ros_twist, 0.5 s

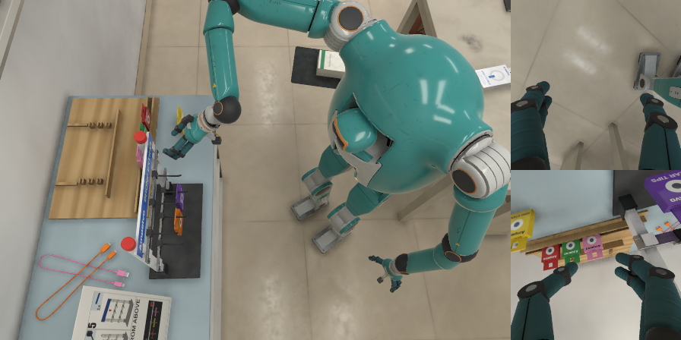R 548 -301 953, 62 -35 -70, 60 79 14, 54, tips 0 -35 146, 12 36 147, -12 36 147. L 31 364 351, 0 0 -100, 2 -100 0, 126, tips 0 75 145, 12 -74 147, -12 -74 147. Base. Camera 629 243 1916, -23 -33 -92, -85 53 3

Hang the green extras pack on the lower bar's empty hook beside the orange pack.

right_twist: {linear: {x: 0.072, y: -0.210, z: -0.035}, angular: {x: 0.00, y: 0.00, z: 0.02}}
right_gripper: {position: 0.054}
right_thumb: {thumb_x: 0.000, thumb_y: 0.000, thumb_z: 0.000}
right_index: {index_x: 0.000, index_y: 0.000, index_z: 0.000}
right_middle: {middle_x: 0.000, middle_y: 0.000, middle_z: 0.000}
left_twist: {linear: {x: 0.000, y: 0.000, z: 0.000}, angular: {x: 0.00, y: 0.00, z: 0.00}}
left_gripper: {position: 0.126}
left_thumb: {thumb_x: 0.000, thumb_y: 0.000, thumb_z: 0.000}
left_index: {index_x: 0.000, index_y: 0.000, index_z: 0.000}
left_middle: {middle_x: 0.000, middle_y: 0.000, middle_z: 0.000}
cmd_vel: {linear: {x: 0.000, y: 0.000}, angular: {z: 0.000}}
